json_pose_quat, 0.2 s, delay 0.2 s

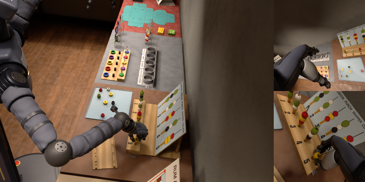R 577 -336 933, 1 0 -100, 98 22 1, 15, tips 15 30 124, 23 61 125, 6 60 124, -10 43 56, -22 42 51. L 490 54 1453, 0 0 -100, -100 0 0, 96, tips 15 12 123, 21 -106 124, 4 -106 125, -13 -107 122, -28 -104 102. Base. Camera 195 -1145 1977, 31 71 -64, 94 -33 9
{"right": {"position": [0.577, -0.336, 0.933], "rotation": [0.002, 0.625, 0.781, 0.003], "gripper": 0.015, "thumb": [0.015, 0.030, 0.124], "index": [0.023, 0.061, 0.125], "middle": [0.006, 0.060, 0.124], "ring": [-0.010, 0.043, 0.056], "little": [-0.022, 0.042, 0.051]}, "left": {"position": [0.490, 0.054, 1.453], "rotation": [0.000, 0.707, -0.707, 0.000], "gripper": 0.096, "thumb": [0.015, 0.012, 0.123], "index": [0.021, -0.106, 0.124], "middle": [0.004, -0.106, 0.125], "ring": [-0.013, -0.107, 0.122], "little": [-0.028, -0.104, 0.102]}, "base": [0.000, 0.000, 0.000]}

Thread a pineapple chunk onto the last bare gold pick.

{"right": {"position": [0.576, -0.336, 0.931], "rotation": [0.000, 0.625, 0.781, 0.001], "gripper": 0.002, "thumb": [0.015, 0.029, 0.124], "index": [0.023, 0.060, 0.125], "middle": [0.006, 0.059, 0.124], "ring": [-0.010, 0.043, 0.055], "little": [-0.021, 0.042, 0.051]}, "left": {"position": [0.491, 0.054, 1.453]}}
